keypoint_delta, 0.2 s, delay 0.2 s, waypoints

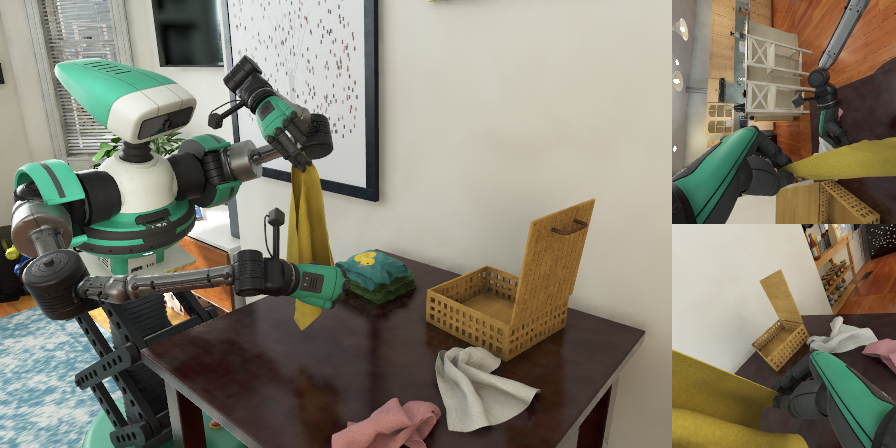R -16 429 950, 18 41 89, 96 13 -25, 0, tips 15 38 126, 25 50 126, 7 50 127, -10 40 67, -22 39 60. L -68 206 991, 64 76 4, -6 0 100, 0, tips 14 -39 125, 24 -49 125, 7 -50 125, -10 -43 56, -22 -42 51. Camera 1352, -1 32 95, 100 3 0

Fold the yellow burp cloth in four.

Rt502522492i496490496m499489494r500500495l501500496 L500500500499500504500500496t503478492i497511495m499508496r500501501l500500500
